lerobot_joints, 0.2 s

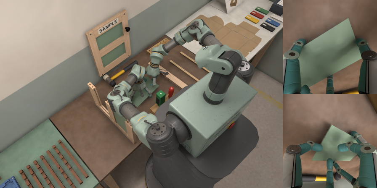R joints 83 26 -127 82 -89 45 122, 512 -134 46, -2 26 -97, -8 96 26, 44, tips 0 -29 133, 26 15 132, -26 15 132. L joints 63 1 -95 62 -137 86 135, 504 -33 16, 0 0 -100, -8 100 0, 141, tips 0 81 147, 67 -38 148, -67 -38 148. Torso joints 491. Base. Camera -126 426 1233, 43 -32 -84, -64 -77 -3
{"right_j1.pos": 83.0, "right_j2.pos": 26.4, "right_j3.pos": -126.7, "right_j4.pos": 81.9, "right_j5.pos": -89.3, "right_j6.pos": 44.5, "right_j7.pos": 122.1, "right_grip.pos": 31, "right_thumb_x.pos": 0.0, "right_thumb_y.pos": -29.3, "right_thumb_z.pos": 132.6, "right_index_x.pos": 25.9, "right_index_y.pos": 15.2, "right_index_z.pos": 132.1, "right_middle_x.pos": -25.9, "right_middle_y.pos": 14.9, "right_middle_z.pos": 132.3, "left_j1.pos": 62.9, "left_j2.pos": 1.4, "left_j3.pos": -95.4, "left_j4.pos": 62.3, "left_j5.pos": -137.4, "left_j6.pos": 86.1, "left_j7.pos": 135.3, "left_grip.pos": 99, "left_thumb_x.pos": 0.0, "left_thumb_y.pos": 80.9, "left_thumb_z.pos": 146.8, "left_index_x.pos": 67.2, "left_index_y.pos": -38.1, "left_index_z.pos": 148.0, "left_middle_x.pos": -67.1, "left_middle_y.pos": -38.2, "left_middle_z.pos": 148.1, "t1.pos": 491.4, "forward.pos": 0.0, "left.pos": 0.0, "turn_left.pos": 0.0}

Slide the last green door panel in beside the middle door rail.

{"right_j1.pos": 83.0, "right_j2.pos": 26.4, "right_j3.pos": -126.7, "right_j4.pos": 81.8, "right_j5.pos": -89.3, "right_j6.pos": 44.6, "right_j7.pos": 122.0, "right_grip.pos": 30, "right_thumb_x.pos": 0.0, "right_thumb_y.pos": -29.3, "right_thumb_z.pos": 131.6, "right_index_x.pos": 26.2, "right_index_y.pos": 15.3, "right_index_z.pos": 132.2, "right_middle_x.pos": -25.4, "right_middle_y.pos": 14.6, "right_middle_z.pos": 131.9, "left_j1.pos": 63.1, "left_j2.pos": 1.1, "left_j3.pos": -95.6, "left_j4.pos": 62.0, "left_j5.pos": -137.4, "left_j6.pos": 86.4, "left_j7.pos": 135.3, "left_grip.pos": 86, "left_thumb_x.pos": 0.0, "left_thumb_y.pos": 72.9, "left_thumb_z.pos": 148.8, "left_index_x.pos": 59.2, "left_index_y.pos": -34.1, "left_index_z.pos": 150.0, "left_middle_x.pos": -59.1, "left_middle_y.pos": -34.2, "left_middle_z.pos": 150.1, "t1.pos": 491.4, "forward.pos": 0.0, "left.pos": -0.2, "turn_left.pos": 0.0}
